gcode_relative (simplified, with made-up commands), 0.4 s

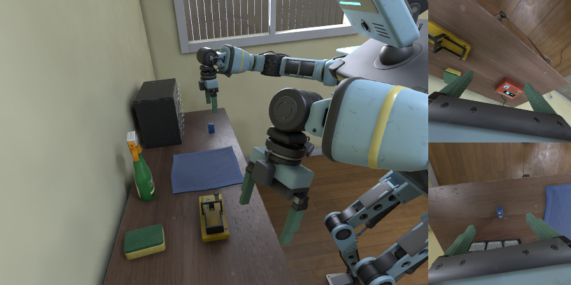R 587 -446 135, 1 -1 -100, -14 99 -1, 110. L 556 268 166, 31 14 -94, -39 92 1, 110. Camera 656 612 528, -5 -88 -48, -99 11 -9

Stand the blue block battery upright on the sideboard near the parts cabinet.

T1 G91 G1 X-2.6 Y0.1 Z8.7
